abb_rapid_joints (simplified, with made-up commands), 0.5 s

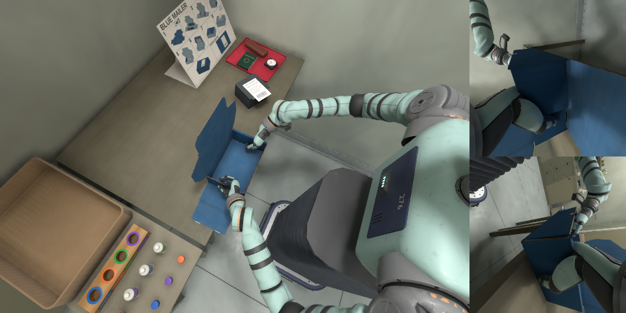R joints 21 40 -31 99 78 -56 -61, 465 -162 769, 51 2 -86, -3 100 0, 4, tips 10 31 103, 17 47 104, 3 48 103. L joints 15 20 -32 101 39 -43 -61, 482 60 784, 79 1 -62, -1 100 0, 0, tips 11 -33 104, 17 -42 105, 1 -42 104. Torso joints 260. Base. Camera 354 274 1574, 16 -40 -91, -89 -46 5
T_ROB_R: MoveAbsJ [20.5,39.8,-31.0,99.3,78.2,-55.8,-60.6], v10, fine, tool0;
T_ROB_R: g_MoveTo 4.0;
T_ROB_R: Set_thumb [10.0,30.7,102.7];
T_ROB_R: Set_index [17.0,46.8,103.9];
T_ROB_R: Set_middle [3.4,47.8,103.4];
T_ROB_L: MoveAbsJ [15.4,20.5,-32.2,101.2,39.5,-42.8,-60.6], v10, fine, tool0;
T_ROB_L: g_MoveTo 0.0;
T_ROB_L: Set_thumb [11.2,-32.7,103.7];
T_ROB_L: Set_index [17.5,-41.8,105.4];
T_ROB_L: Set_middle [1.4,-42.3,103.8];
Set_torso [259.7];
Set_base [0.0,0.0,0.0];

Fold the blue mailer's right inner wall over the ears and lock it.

T_ROB_R: MoveAbsJ [20.5,39.9,-31.0,99.5,77.9,-55.7,-60.4], v10, fine, tool0;
T_ROB_R: g_MoveTo 0.0;
T_ROB_R: Set_thumb [14.6,48.6,95.8];
T_ROB_R: Set_index [16.8,36.0,99.2];
T_ROB_R: Set_middle [3.7,43.7,101.5];
T_ROB_L: MoveAbsJ [15.3,20.4,-32.3,101.3,38.9,-42.7,-60.5], v10, fine, tool0;
T_ROB_L: Set_thumb [15.4,-64.5,84.9];
T_ROB_L: Set_index [15.1,-18.2,91.8];
T_ROB_L: Set_middle [3.7,-35.1,99.6];
Set_base [0.1,0.0,0.0];
